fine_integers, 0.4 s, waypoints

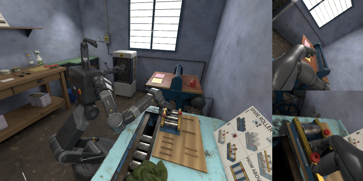R 299 -605 91, -1 0 -100, 91 -42 -1, 34, tips 15 22 125, 24 71 125, 6 71 125, -10 41 66, -22 39 60. L 521 143 260, 65 -75 10, -76 -65 4, 96, tips 15 12 123, 21 -106 124, 4 -106 125, -13 -107 122, -28 -104 102. Base. Camera -423 -1007 651, 65 63 -42, 71 -71 3
29855,-60456,9092,-26456,-16865,122,3440,1492,2187,12458,2360,7143,12487,577,7113,12545,-1026,4066,6608,-2162,3862,5960,52068,14309,25954,16170,-6997,17537,9600,1503,1199,12308,2111,-10566,12424,397,-10619,12530,-1256,-10691,12154,-2814,-10437,10222,0,0,0

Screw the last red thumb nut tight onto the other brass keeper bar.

29920,-60430,9113,-19148,-24848,37,3455,1431,2199,12464,2351,7171,12487,576,7107,12549,-1030,4071,6611,-2110,3907,5928,52059,14298,25978,16167,-6979,17534,9600,1501,1195,12310,2112,-10563,12425,397,-10616,12531,-1257,-10692,12153,-2815,-10436,10223,16,-13,-2
